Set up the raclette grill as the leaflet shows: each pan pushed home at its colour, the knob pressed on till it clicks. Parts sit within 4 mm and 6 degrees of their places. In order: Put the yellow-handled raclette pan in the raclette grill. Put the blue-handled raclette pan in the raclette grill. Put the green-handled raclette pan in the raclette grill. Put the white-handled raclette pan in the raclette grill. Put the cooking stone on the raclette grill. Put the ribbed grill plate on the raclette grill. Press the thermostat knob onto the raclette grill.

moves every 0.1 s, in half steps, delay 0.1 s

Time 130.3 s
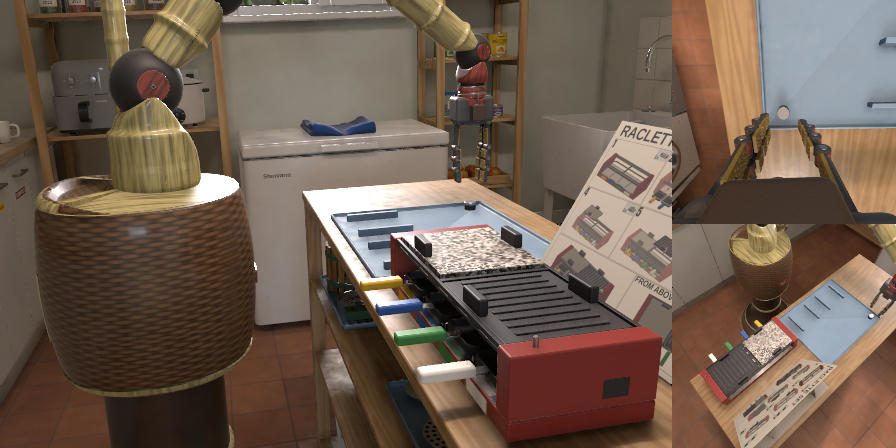C515 R578578620500600500402500478046e496456579

R501574488
R501560492
R498534494
R496508496502500498500
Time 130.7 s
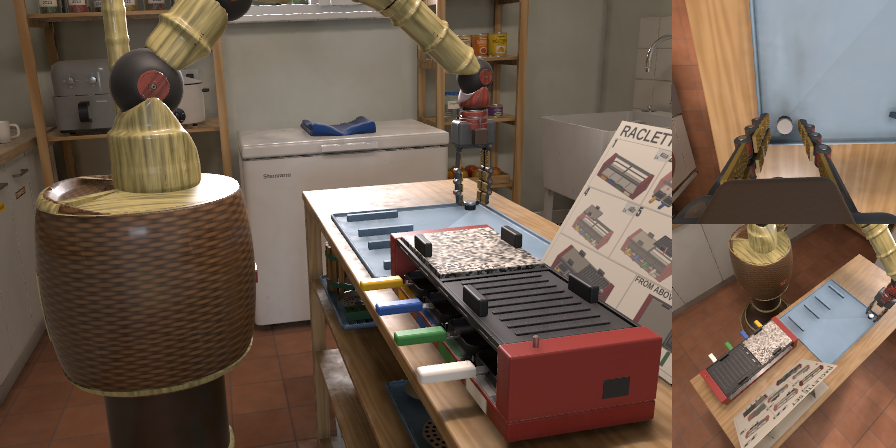C515 R579591619499600499402499478046e499462580

hold
R498494498500500500460
R500496498500500500460
R500498498500500500460
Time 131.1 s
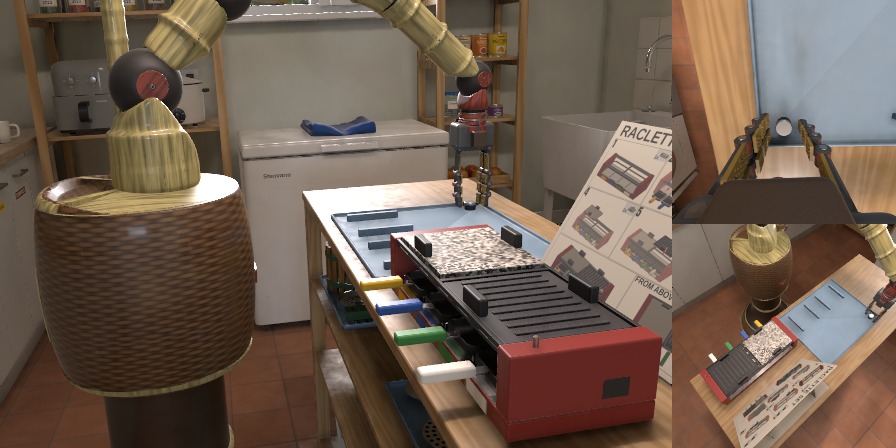C515 R579591619500600500402500478046e499463580

hold
R498496498500500500460
R498494498502500500465
hold
